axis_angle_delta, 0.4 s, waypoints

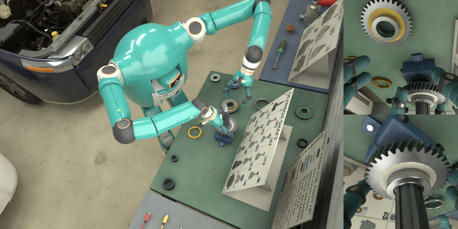R 479 87 889, 14 44 -89, -94 33 1, 97, tips 0 -48 151, 12 65 147, -12 67 147. L 394 208 906, 1 -45 -89, 98 18 -8, 75, tips 0 47 145, 12 -46 147, -12 -46 147. Base. Camera 984 -316 1907, -57 19 -80, 54 82 -19

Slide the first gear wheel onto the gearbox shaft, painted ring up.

right position: -0.1 -0.5 0.5; rotation: -0.20 0.98 -0.08 0.3; gripper: 10.2; thumb: 0.0 -0.3 0.0; index: 0.0 0.3 0.0; middle: 0.0 0.4 0.0
left position: -0.3 -0.6 0.2; gripper: 6.1; thumb: 0.0 -0.6 0.0; index: 0.0 0.5 0.0; middle: 0.0 0.6 0.0
base: 0.0 0.0 0.0
